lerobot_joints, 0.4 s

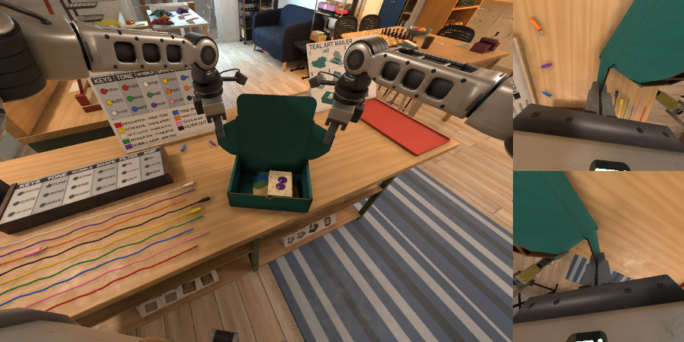R joints 87 23 -87 65 89 -87 -30, 565 -130 180, 3 6 -100, 95 -31 1, 2. L joints 102 29 -113 72 107 -74 -28, 552 176 180, 3 -6 -100, -92 -39 0, 2. Torso joints 465. Base. Head 8 48. Camera 118 11 516, 66 9 -74, 14 -99 0
{"right_j1.pos": 87.2, "right_j2.pos": 23.2, "right_j3.pos": -86.9, "right_j4.pos": 65.2, "right_j5.pos": 88.6, "right_j6.pos": -87.1, "right_j7.pos": -30.0, "right_grip.pos": 2, "left_j1.pos": 101.9, "left_j2.pos": 29.4, "left_j3.pos": -112.9, "left_j4.pos": 72.3, "left_j5.pos": 107.1, "left_j6.pos": -73.6, "left_j7.pos": -28.4, "left_grip.pos": 2, "t1.pos": 464.6, "forward.pos": 0.0, "left.pos": 0.0, "turn_left.pos": 0.0, "pan.pos": 7.9, "tilt.pos": 48.1}

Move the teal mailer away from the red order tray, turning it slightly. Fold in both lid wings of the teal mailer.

{"right_j1.pos": 87.9, "right_j2.pos": 24.8, "right_j3.pos": -88.7, "right_j4.pos": 71.2, "right_j5.pos": 88.3, "right_j6.pos": -85.7, "right_j7.pos": -7.8, "right_grip.pos": 0, "left_j1.pos": 104.5, "left_j2.pos": 29.7, "left_j3.pos": -116.3, "left_j4.pos": 77.6, "left_j5.pos": 107.3, "left_j6.pos": -70.7, "left_j7.pos": -6.6, "left_grip.pos": 0, "t1.pos": 465.7, "forward.pos": -0.1, "left.pos": 0.0, "turn_left.pos": 0.0, "pan.pos": 7.9, "tilt.pos": 48.1}
